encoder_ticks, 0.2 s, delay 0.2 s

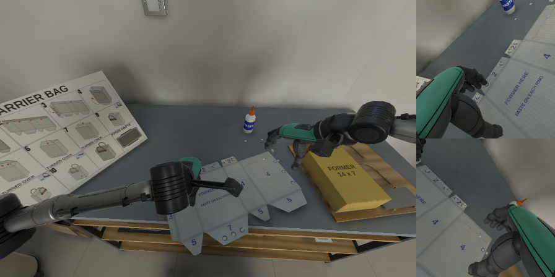R joints 125 79 -123 126 77 -43 18, 471 -221 123, 2 1 -100, 83 55 2, 80, tips 15 -1 125, 21 94 126, 4 94 126, -13 95 122, -28 96 107. L joints 57 37 -70 136 21 -100 75, 396 38 79, 2 1 -100, -100 6 -2, 80, tips 15 1 124, 21 -94 125, 4 -94 125, -12 -95 121, -27 -96 107. Torso joints 194. Base. Head 0 34. Camera 169 0 493, 71 0 -70, 0 -100 0
3465,2948,650,3480,2924,1561,2251,80,15,-1,125,21,94,126,4,94,126,-13,95,122,-28,96,107,2698,2472,1246,3591,2282,912,2900,80,15,1,124,21,-94,125,4,-94,125,-12,-95,121,-27,-96,107,194,0,0,2048,2046,2435

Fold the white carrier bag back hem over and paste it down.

3436,2934,640,3470,2893,1593,2266,80,15,-1,125,21,94,126,4,94,126,-13,95,122,-27,96,107,2686,2478,1235,3585,2264,926,2904,80,15,1,124,21,-94,125,4,-94,125,-12,-95,121,-27,-96,106,194,0,0,2048,2046,2435
